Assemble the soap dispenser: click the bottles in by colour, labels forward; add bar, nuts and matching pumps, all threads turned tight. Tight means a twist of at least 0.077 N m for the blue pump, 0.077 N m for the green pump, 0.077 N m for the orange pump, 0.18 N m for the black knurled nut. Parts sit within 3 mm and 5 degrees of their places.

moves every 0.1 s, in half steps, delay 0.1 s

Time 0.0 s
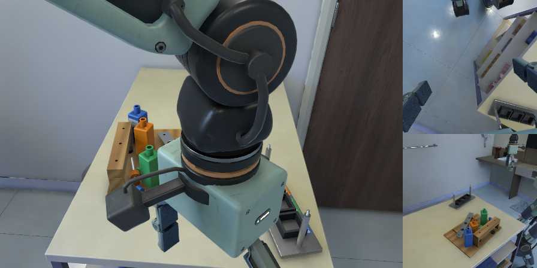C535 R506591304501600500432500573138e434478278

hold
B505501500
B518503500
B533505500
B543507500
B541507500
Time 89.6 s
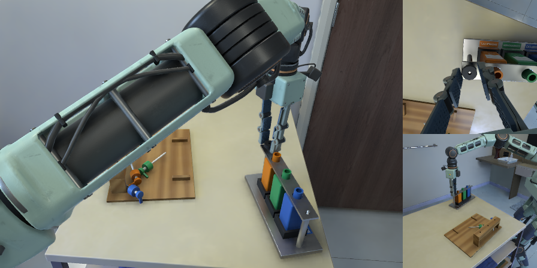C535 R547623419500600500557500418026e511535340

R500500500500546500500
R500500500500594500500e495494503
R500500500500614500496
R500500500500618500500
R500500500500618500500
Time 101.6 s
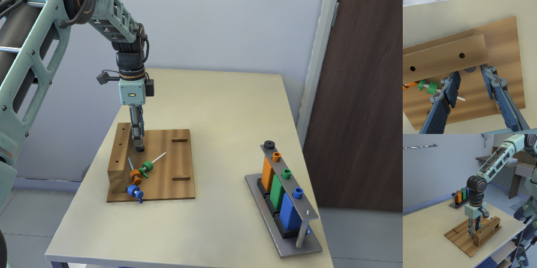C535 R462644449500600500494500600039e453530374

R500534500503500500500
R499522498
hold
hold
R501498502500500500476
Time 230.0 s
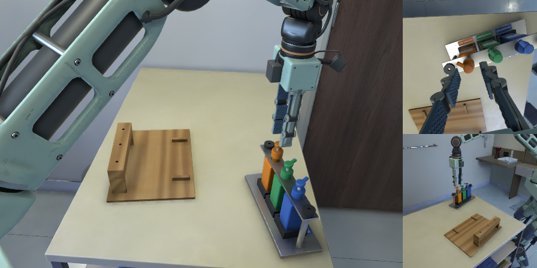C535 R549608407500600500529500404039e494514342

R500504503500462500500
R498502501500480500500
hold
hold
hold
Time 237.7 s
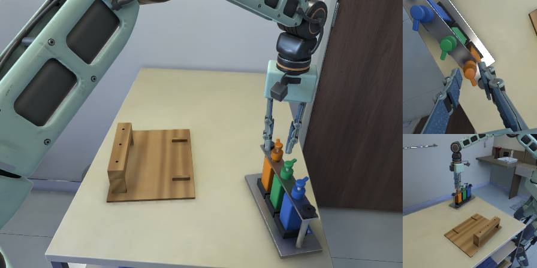C535 R549619407501600500401501512034e485518354

hold
R500502500500500500500
R500500500
R500500500500508500500
R500500500500544500495
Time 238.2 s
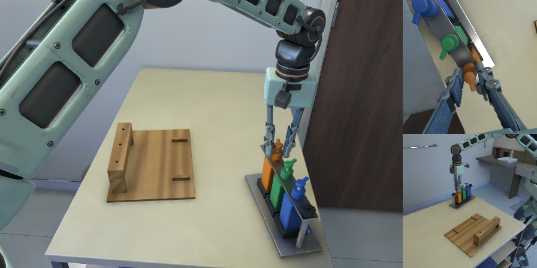C535 R549619407501600501401501514026e485518354

R500502500500584500500
R500502500500602500500
R500502500500604500500e479510522
R500502500500608500500
R500502500500606500500
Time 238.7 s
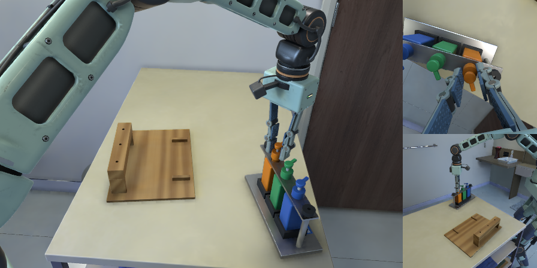C535 R549619407501600500448500586026e481520359

R500502500500606500500
R500502500500606500500
R500502500500608500500
R500502500499606498500
R500502500499606498500e481518518
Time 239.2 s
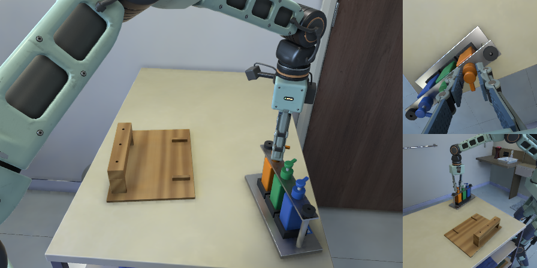C535 R549620407501600500543500590026e477523363

R500502500500606500500
R500502500500608500500
R500502500500608500500
R500502500500606500500
R500502500499606498500e484520519
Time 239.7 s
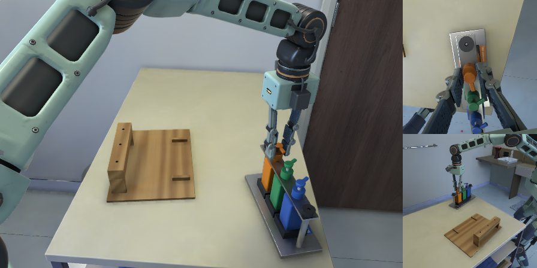C535 R549620407500600500599500513026e474528367

R500502500499606498500
R500502500500598500500
R500502500500562500500
hold
hold
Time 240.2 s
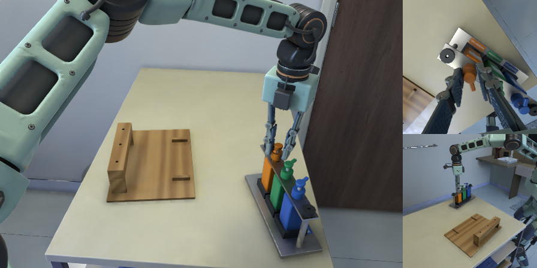C535 R549620407500600500586500449026e472531369

R500502500500500500500
R500502500500500500510
R500502500500500500508
hold
hold
R500492500500492500500
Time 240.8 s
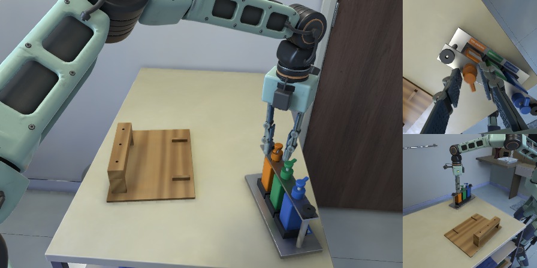C535 R549620407500600500586500449034e472531369

R500462500500454500500
R500436500500412500500
R502450499500394500500e506470481
R500484500500390500500e508484487
R498502501498388501500e511488487
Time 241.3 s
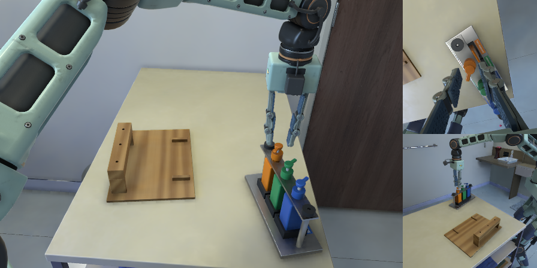C535 R549611407500600500598500520034e473524365

R500500500500388500500
R502498499500388500500
R500500500500390500500
R501500502500388500500
R500500500500388500500e512488486
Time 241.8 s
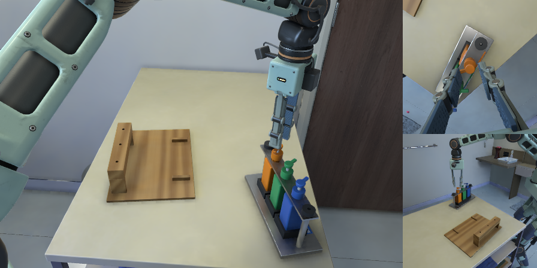C535 R549611407501600500532500595034e476520361

R500500500500388500500
R500502500498390501500
R500500500498388501500
R500498500501388502500
R500500500501390502500e513490483
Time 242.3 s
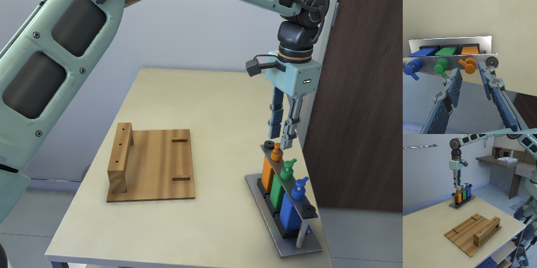C535 R549611407501600500434500575034e481517356

R502500499500388500500
R500500500500388500500
R500500500500388500500
R500500500500390500500
R498500501500388500500
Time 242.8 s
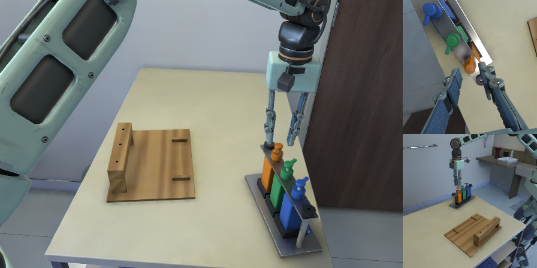C535 R549611407501600501400501492034e485515351

R500498500500388500500
R500500500500388500500e515500487
R500500500500388500500
R500500500500388500500
R500500500500388500500
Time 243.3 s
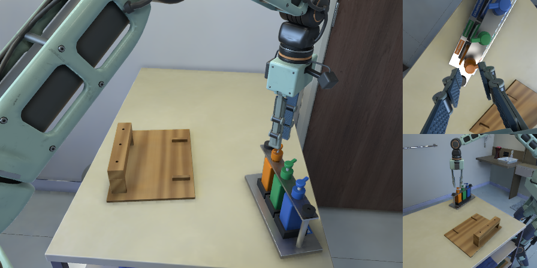C535 R549611407501600501457501410034e490514347

R500502500500390500500
R500506500500388500500
R500512500500396500500
R499530498501434502500
R500544500e507514507
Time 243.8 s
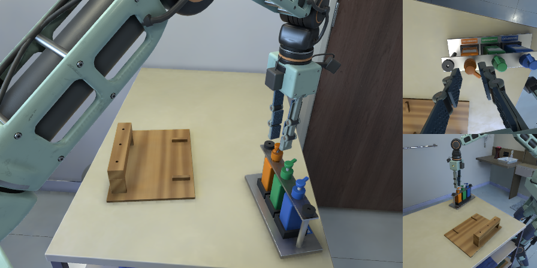C535 R549614407500600501553500415034e495516343

R500540500500498500500
R498524501500500500489
R500510500
hold
hold
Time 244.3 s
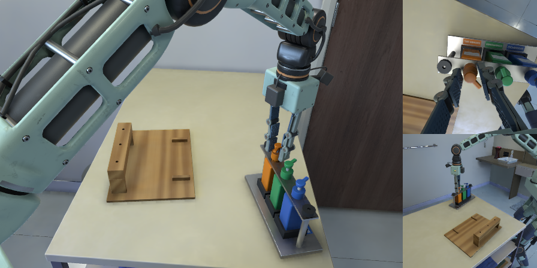C535 R549620407500600501554501416026e496518344

R500500500500508500500
R500500500500546500496
R500502500500588500500
R500502500497608500500
R500502500498610501500
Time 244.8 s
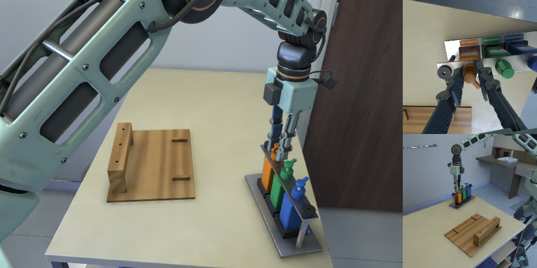C535 R549620407500600501503501400026e493517347

R500502500500612500500
R500502500499612498500
R500502500497610500500
R500502500498610501500e476506525
R500502500500612500500
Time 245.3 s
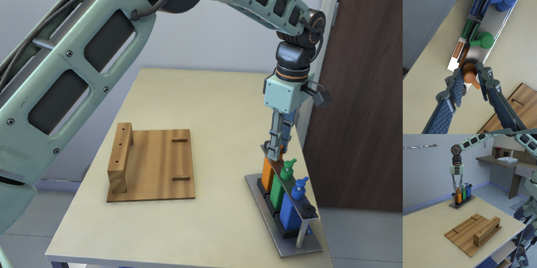C535 R549620407501600501422501438026e488518352

R500502500500612500500
R500502500500612500500
R500502500498612501500
R500502500498612501500
R500502500500610500500
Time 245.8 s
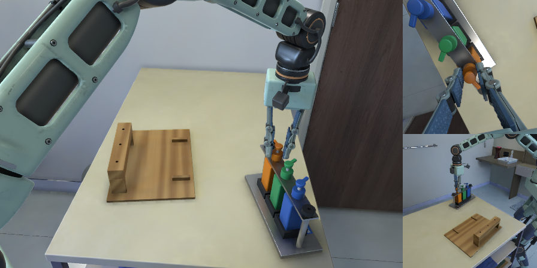C535 R549620407501600500411501546026e483520357

R500502500500610500500e478512521
R500502500500612500500
R500502500500612500500
R500502500500610500500
R500502500500612500500
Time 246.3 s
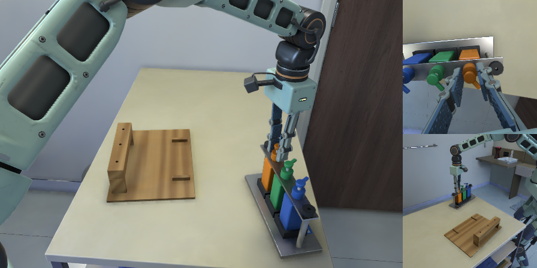C535 R549620407501600500484500599026e478523362

R500502500500612500500
R500502500499612498500e482520520
R500502500499610498500
R500502500500612500500
R500502500500612500500
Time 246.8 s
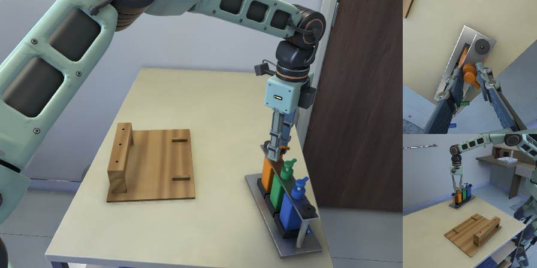C535 R549620407501600500577500564026e474527366

R500502500500610500500
R500502500499610498500e483520517
R500502500499612498500
R500502500500604500500
R500502500500566500500
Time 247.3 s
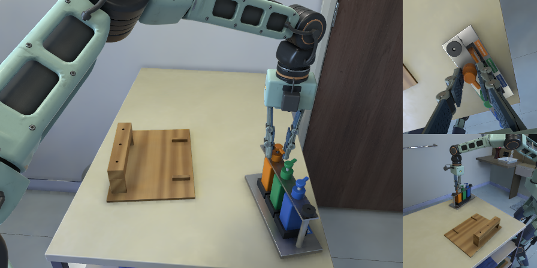C535 R549620407500600500591500458026e471531370

R500502500500524500500
hold
hold
R500500500500500500510
R500500500500500500508
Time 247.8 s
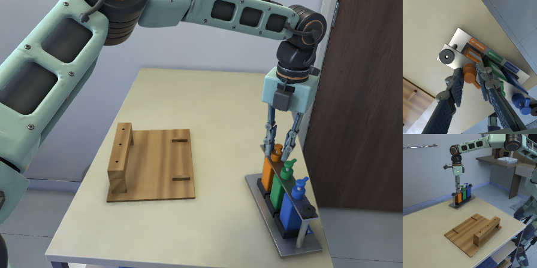C535 R549620407500600500586500449026e471532370

hold
R500500500
R500494500500492500500
R500464500500454500500
R500436500500414500500e503468483
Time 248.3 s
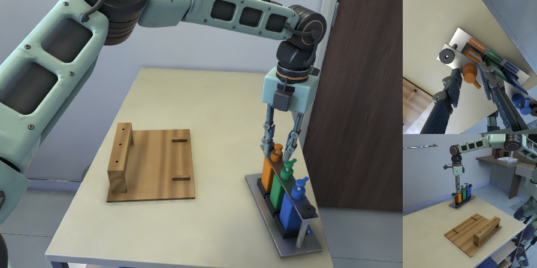C535 R549619407500600500589500454034e471530369

R500450500500396500500
R500484500500392500500
R501502502500392500500
R502500499500392500500
R500498500500392500500
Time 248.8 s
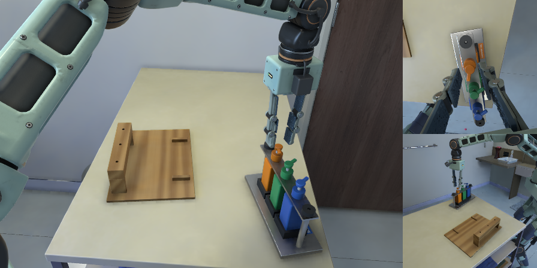C535 R549611407501600500583499556034e474523364

R500500500500392500500
R500500500500392500500e509490489
R500500500500390500500
R500500500500392500500
R500500500500392500500
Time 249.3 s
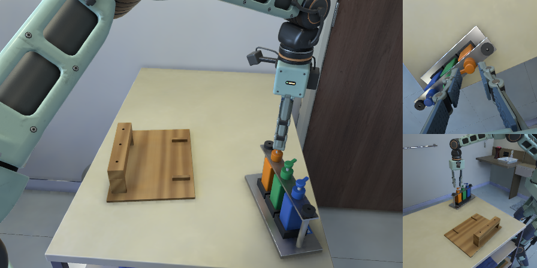C535 R549611407501600500497500600034e477520360

R500500500500392500500
R500500500500392500500
R500500500500392500500e512490486
R500500500500394500500
R500500500500392500500
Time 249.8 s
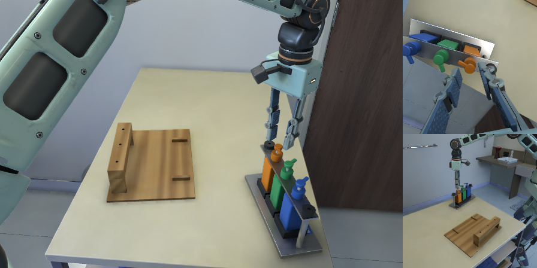C535 R549611407501600501419500559034e481517356

R500504500500392500500
R500528500500392500500
R500550500500400500500
R500546500500436500500
R500526500500476500489
